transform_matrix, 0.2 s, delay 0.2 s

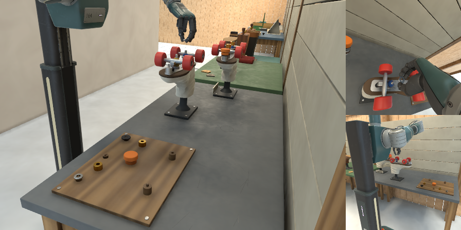R 478 99 1071, 5 -2 -100, 90 -43 5, 15, tips 15 32 124, 23 62 124, 6 61 125, -10 43 56, -22 42 51. Base. Camera 814 -921 1199, -32 86 -40, 93 36 5
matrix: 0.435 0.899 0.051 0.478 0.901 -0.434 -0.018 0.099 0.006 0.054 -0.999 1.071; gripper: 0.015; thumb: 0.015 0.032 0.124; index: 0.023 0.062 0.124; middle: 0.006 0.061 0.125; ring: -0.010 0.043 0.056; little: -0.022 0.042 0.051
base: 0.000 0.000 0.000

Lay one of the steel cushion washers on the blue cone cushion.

matrix: 0.426 0.903 0.062 0.480 0.905 -0.426 -0.017 0.107 0.011 0.063 -0.998 1.060; gripper: 0.000; thumb: 0.016 0.043 0.120; index: 0.022 0.056 0.123; middle: 0.006 0.055 0.123; ring: -0.010 0.044 0.055; little: -0.021 0.041 0.051
